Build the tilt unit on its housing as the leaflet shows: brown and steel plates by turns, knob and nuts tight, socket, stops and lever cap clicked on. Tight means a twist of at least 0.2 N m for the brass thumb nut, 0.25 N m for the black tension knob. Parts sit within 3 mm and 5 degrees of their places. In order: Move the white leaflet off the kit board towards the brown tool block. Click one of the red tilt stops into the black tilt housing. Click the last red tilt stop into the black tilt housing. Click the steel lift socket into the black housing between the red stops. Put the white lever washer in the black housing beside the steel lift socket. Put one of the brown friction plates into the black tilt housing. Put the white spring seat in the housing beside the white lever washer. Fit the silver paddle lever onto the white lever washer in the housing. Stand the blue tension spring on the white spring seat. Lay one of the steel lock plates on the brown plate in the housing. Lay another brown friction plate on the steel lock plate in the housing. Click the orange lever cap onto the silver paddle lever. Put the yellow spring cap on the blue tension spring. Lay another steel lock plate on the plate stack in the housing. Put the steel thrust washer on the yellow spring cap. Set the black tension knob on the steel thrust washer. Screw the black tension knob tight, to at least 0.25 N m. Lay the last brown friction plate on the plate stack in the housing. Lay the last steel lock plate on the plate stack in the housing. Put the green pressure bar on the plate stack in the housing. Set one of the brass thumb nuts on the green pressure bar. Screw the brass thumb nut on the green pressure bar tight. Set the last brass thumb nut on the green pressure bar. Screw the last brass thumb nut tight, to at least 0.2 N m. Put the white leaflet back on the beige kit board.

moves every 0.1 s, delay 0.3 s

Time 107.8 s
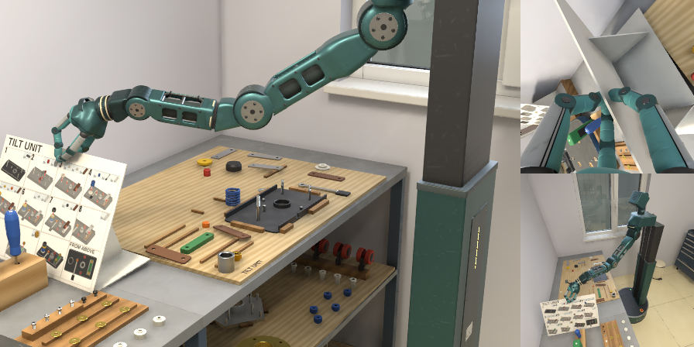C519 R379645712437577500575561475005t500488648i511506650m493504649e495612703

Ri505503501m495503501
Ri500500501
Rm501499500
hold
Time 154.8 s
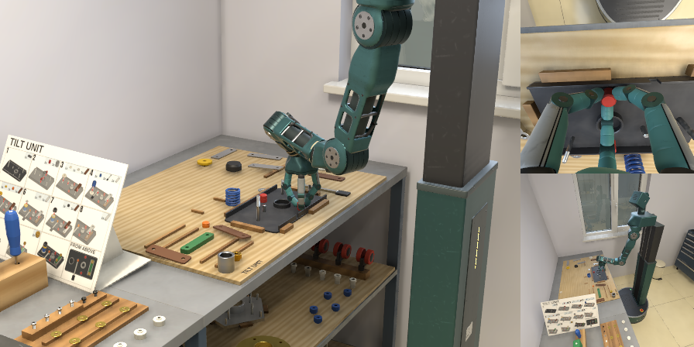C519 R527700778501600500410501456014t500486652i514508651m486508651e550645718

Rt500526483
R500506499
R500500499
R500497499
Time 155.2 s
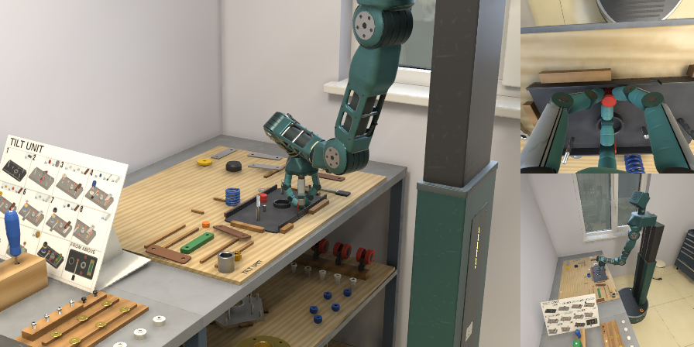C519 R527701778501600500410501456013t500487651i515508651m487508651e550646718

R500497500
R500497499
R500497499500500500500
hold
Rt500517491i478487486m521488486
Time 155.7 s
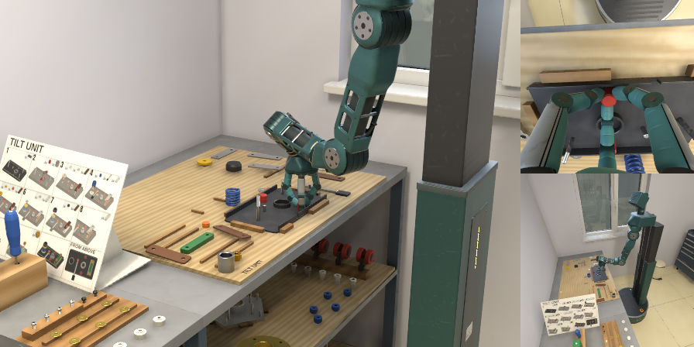C519 R527700778501600499410501456013t500487651i515508651m487508651e550646718

R500499499t500503498i496498498m504498498
R500501499t500499500i501500500m499500500
Rt500499500
Rt500499500i501501500m499501500
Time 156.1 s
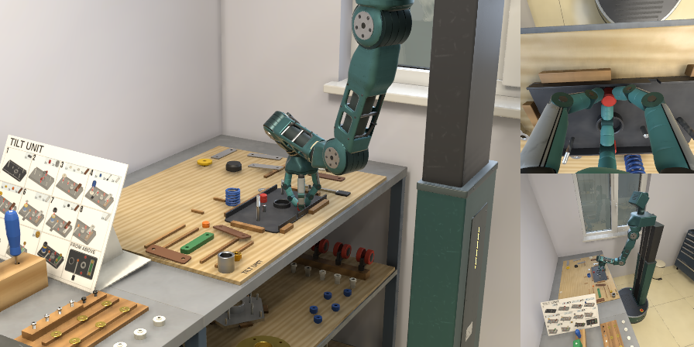C519 R527700778502600499410501456016t500485652i516509652m486508652e550646718

Rt500498500i502501500m499501500
Rt500493500i505503500m495503500
Rt500492500m494503500
R500500500m496502500
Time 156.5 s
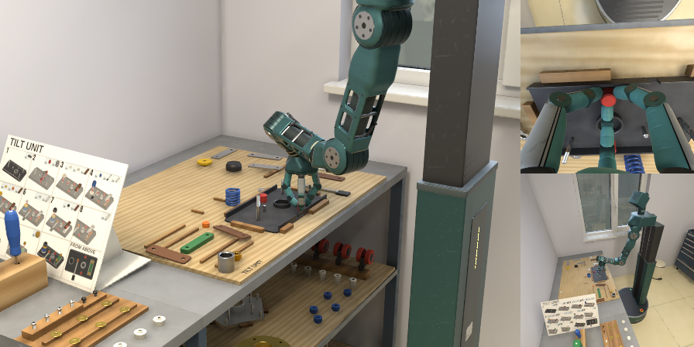C519 R527700778501600499410501456020t500483652i517510652m484509652e550646718

Rt500495501i504502501m498501501
hold
R502496500t500490502i508505501m495503501
R502486499t500483501i514508501m491505500
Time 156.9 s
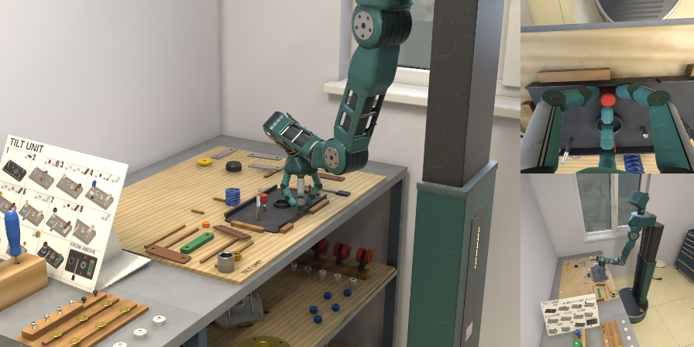C519 R527700778501600499410501456031t500477651i521512652m479512652e550646718

R500478493500498500500t500482501i511506500
R494479477500492500500t500485501i504502500
R486484463500485500500t500499500i499499500
R480489455500479500500t500505500
R477493453500476500500t500506500i498499500
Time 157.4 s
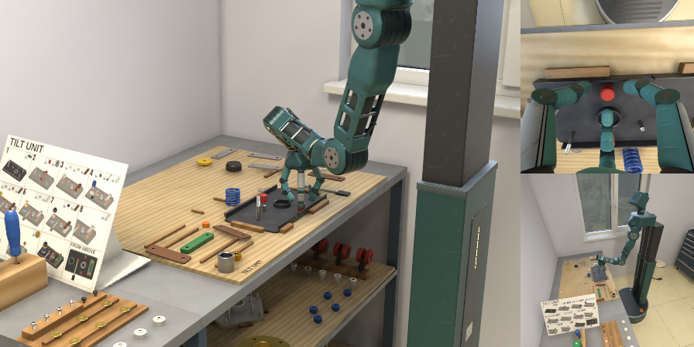C519 R526694776501600499411501453057t500461653i533519653m471517653e551646716

R477495453499474500500t500504500
R477496453499473500500
R477496453499473501500
R477497452499473501500
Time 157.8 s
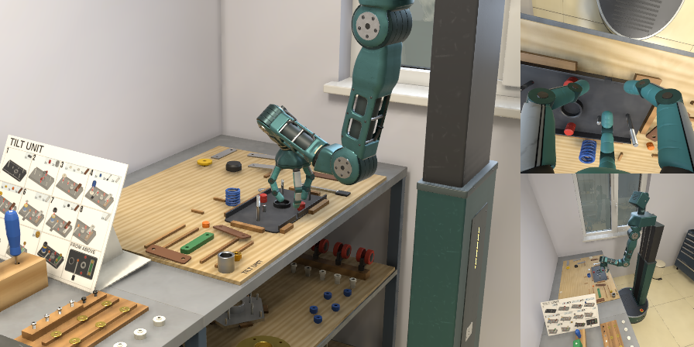C519 R518690757502600500430501429054t500464653i531518653m470517653e556649705

R476497452499472501500
R475498453499472501500
R474498453499473501500
R474498453499474501500
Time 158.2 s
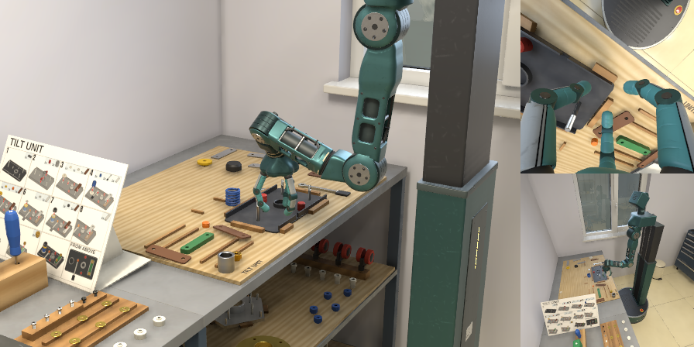C519 R509688737502600500463501407053t500465653i530517653m470517653e561649700

R473499453499475501500
R473499454499477501500
R472499453499479501500
R473500453499480500500
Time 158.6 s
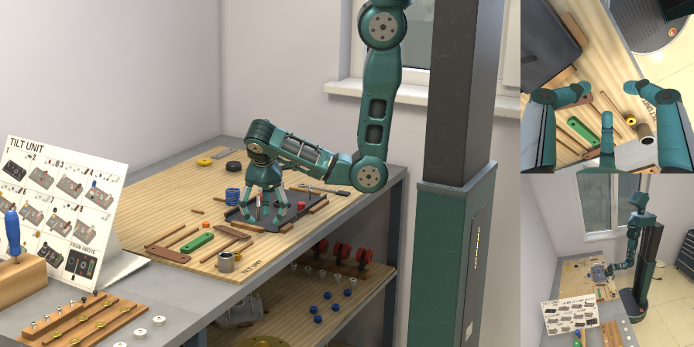C519 R498687717501600501501501400053t500465653i530517653m470517653e560649698

R473500453499481500500
R474499456499484501500
R476499463499488501500
R481500473499492500500
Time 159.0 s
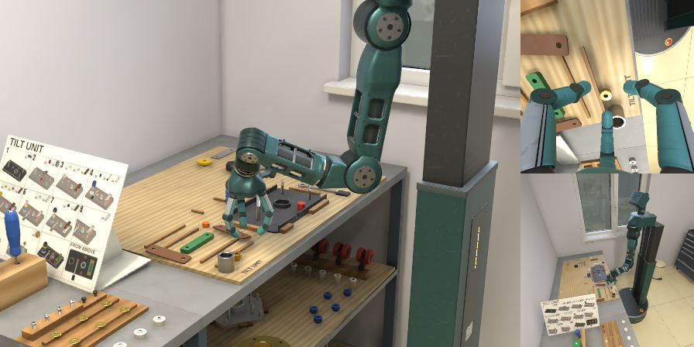C519 R487687698501600502531501405053t500465653i530517653m470517653e552648695

R490500487499496500500
R497500496
hold
hold
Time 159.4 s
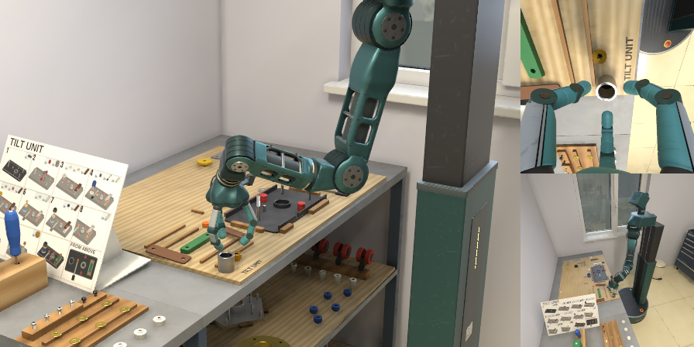C519 R478687684501600501546501411053t500465653i530517653m470517653e545647691

R501509502499500501500
R501518502
R500522502499500500500
R500520501
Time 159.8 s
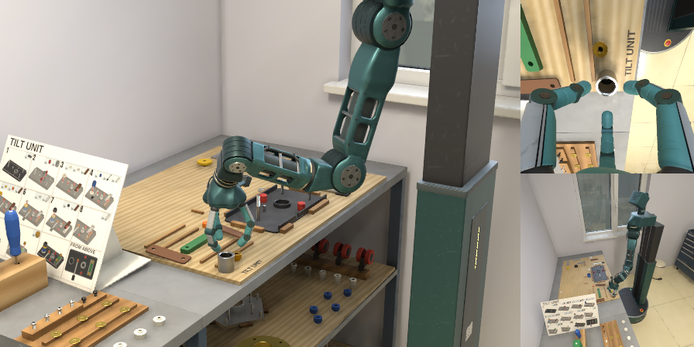C519 R478687684500600501546500411053t500465653i530517653m470517653e546647691

R500517500
R501514500
R500508500
hold
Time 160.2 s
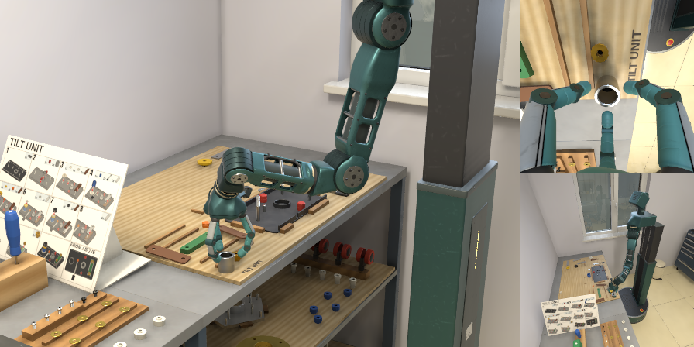C519 R478696684500600499546499411053t500465653i530517653m470517653e548647692

hold
hold
hold
Rt500503500i497498500m503499500
Rt500505500i495497500m504497500
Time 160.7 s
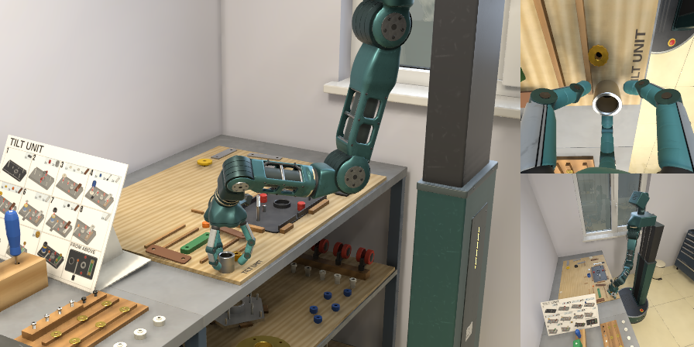C519 R478699684500600499546499411053t500465653i530517653m470517653e548647692

Rt500505500m504497500
Rt500505500i495497500m504497500
Rt500505500i495497500m504497500
Rt500505500i495497500m504497500
Rt500505500i495497500m505497500
Rt500506498i493496497m507496497
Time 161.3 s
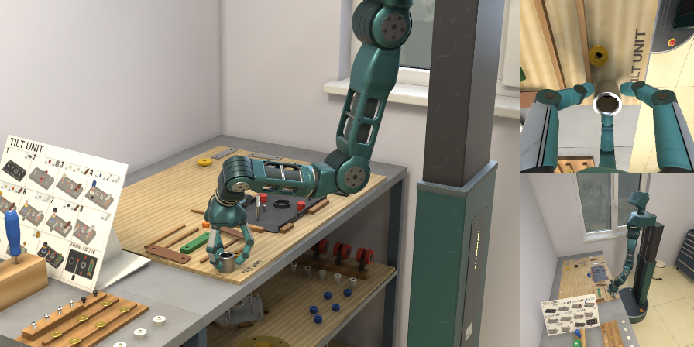C519 R478699684500600499546499411038t500473653i523514653m476514653e548647692

Rt500517492i479488488m521488489
Rt500527485i467481477m532481478
Rt500529484i465480474m535480475
Rt500528484
hold
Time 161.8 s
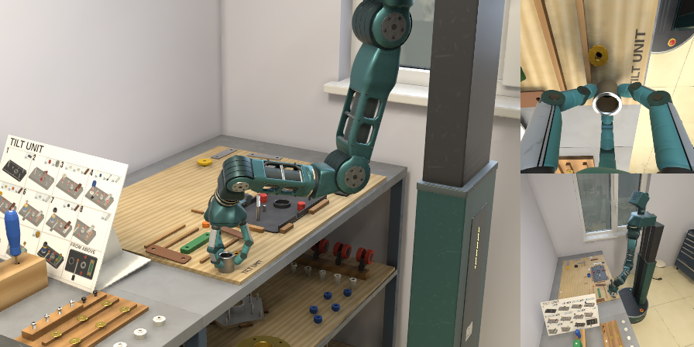C519 R478699684500600499546499411032t500476652i521512652m478513652e548647692

Ri466480476
Rt500527485
hold
hold
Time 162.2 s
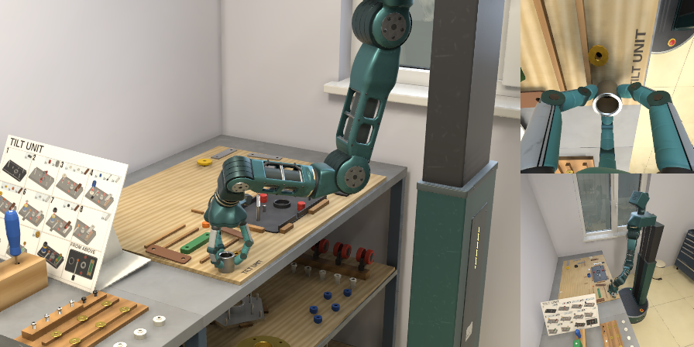C519 R478699684500600499546499411032t500476652i521512652m478513652e548647692

R500499500
R500498500
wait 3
R498490501
R495481505500502500500
R487478518500506501500
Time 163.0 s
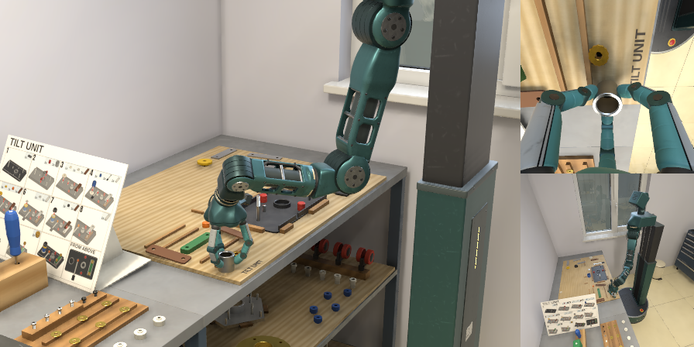C519 R478698684500600499546499411032t500476652i521512652m478513652e548647692

R480481534500511500500
R478485546500514500500
R481489551500516500500
R486492554500516500500
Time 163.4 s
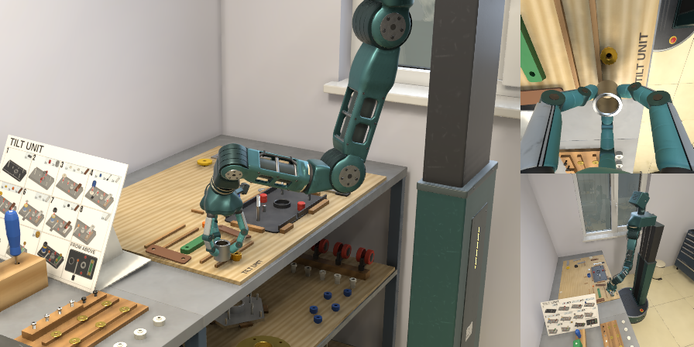C519 R472690694500600499536499407032t500476652i521512652m478513652e543646692

R491493555501516500500
R497495556501516500500
R501496555501515500500
R506497555501515500500
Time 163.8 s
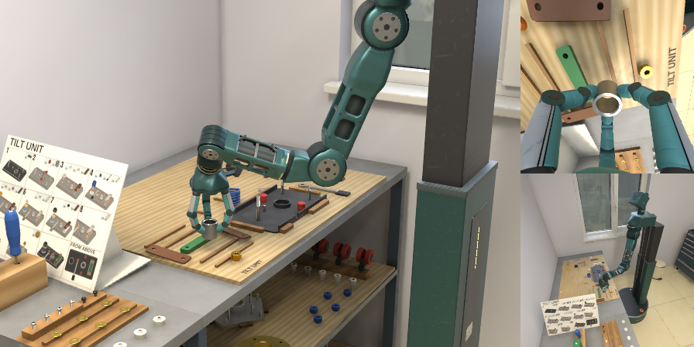C519 R467687714500600499517499401032t500476652i521512652m478513652e534644698

R510497555501515500500
R515498554501516500500
R519498553500515500500
R524499551500515500500
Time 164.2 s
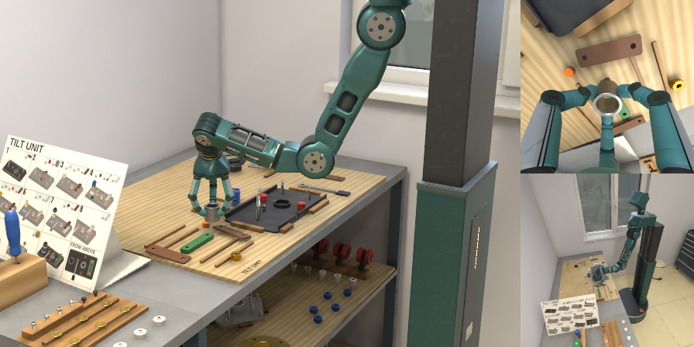C519 R470686740500600499491499400032t500476652i521512652m478513652e531642706

R527499549501515500500
R532500546501515500500
R535500543501515500500
R539501540501516500500
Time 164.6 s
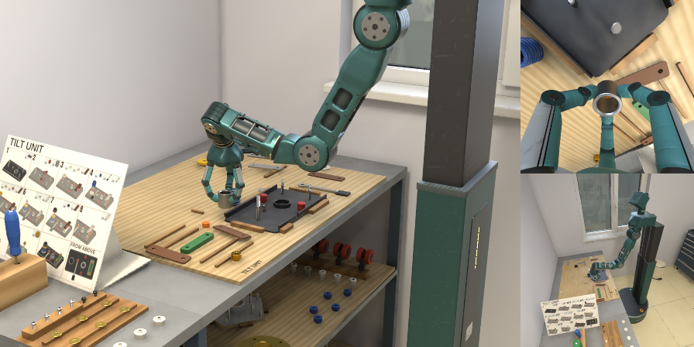C519 R478686759499600499472499404032t500476652i521512652m478513652e532641714

R542502537501516500500
R545503533500515500500
R546504528500514499500
R542507520501513499500
